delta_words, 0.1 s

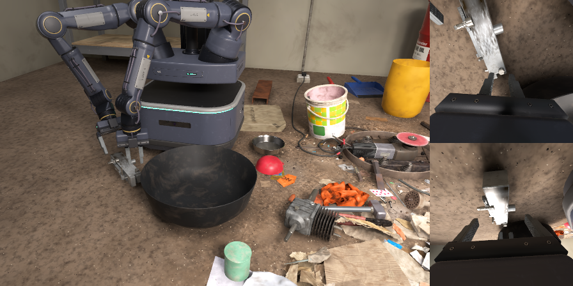R -383 602 1111, 39 77 -51, 80 0 60, 104. L -293 599 1004, 0 100 0, 97 0 25, 32. Camera 695, 0 46 89, 100 -1 0

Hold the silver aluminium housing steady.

R right 4 down 7 near 5 tipaway 0 close 3 L right 0 cw 12 close 3
